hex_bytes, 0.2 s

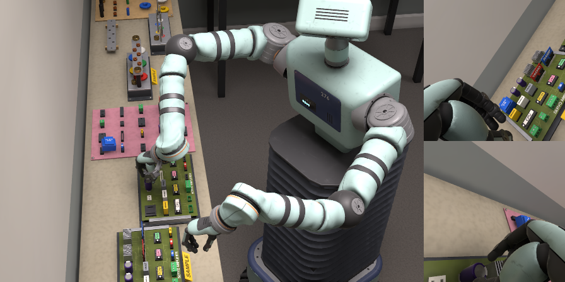R -188 1290 1270, 0 100 1, -79 0 61, 16, tips 13 20 105, 13 59 106, 6 37 62. L -25 1136 892, 0 100 0, 99 0 -14, 10, tips 13 -28 105, 18 -51 105, 4 -51 106. Base. Camera 2160, 0 67 74, 100 0 0

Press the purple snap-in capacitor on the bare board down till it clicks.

803803802806807801E287FB8458007FA7BA800800800800800800800800800800E00800800800800800800800800800800800800
